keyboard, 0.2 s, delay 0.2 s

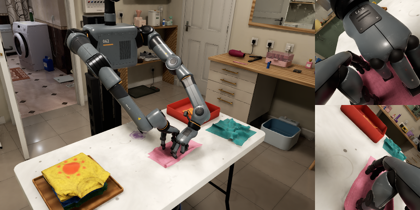R 88 718 1036, 4 100 -5, 73 0 68, 64, tips 17 7 124, 27 90 124, 6 85 125, -13 40 66. L 138 718 970, -3 100 2, 72 1 69, 67, tips 17 -3 123, 27 -85 125, 6 -88 124, -13 -40 66. Base. Camera 735, 2 43 90, 100 -4 0

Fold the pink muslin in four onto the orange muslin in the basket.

R> r5 x1 index 0 -1 0 L> r5 x22 thumb 0 -6 0 index -1 2 0 middle 0 4 0 ring 0 0 -1
